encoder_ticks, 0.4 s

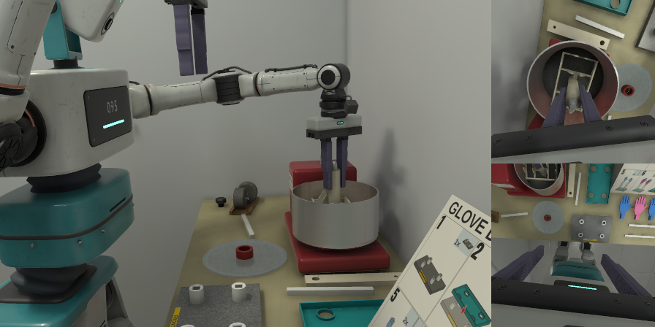R joints 153 0 -103 73 -27 99 -109, 300 56 1285, 0 0 -100, 0 -100 0, 128. L joints 95 33 -91 64 93 -94 -31, 587 258 993, 0 0 -100, -88 -48 0, 27. Torso joints 383. Base. Camera 476 -790 1281, -10 97 -22, 99 9 -5
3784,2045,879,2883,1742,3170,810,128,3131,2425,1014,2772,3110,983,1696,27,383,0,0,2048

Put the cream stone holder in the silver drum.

3785,2045,879,2883,1742,3170,811,128,3106,2427,1013,2776,3098,1005,1698,0,383,0,0,2048
